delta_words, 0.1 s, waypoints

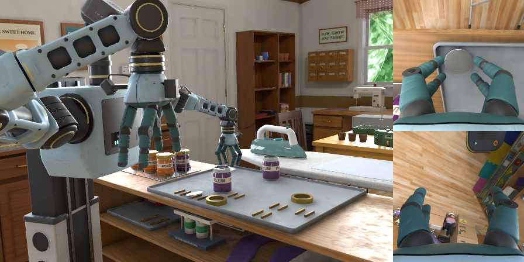R -82 130 682, 0 100 0, 35 0 94, 112, tips 19 -66 131, 19 66 131, -19 66 131, -19 -66 131. L 132 402 1778, 0 100 0, 70 0 -71, 50, tips 18 33 131, 19 -33 131, -19 -33 131, -19 33 131. Base. Camera 445, -1 14 99, 100 4 0

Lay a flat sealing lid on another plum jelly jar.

R left 1 tipaway 0t500500500i500500500m500500500r500500500 L down 22 cw 1 close 1t500499500i500499501m500500500r500500500 B501500500
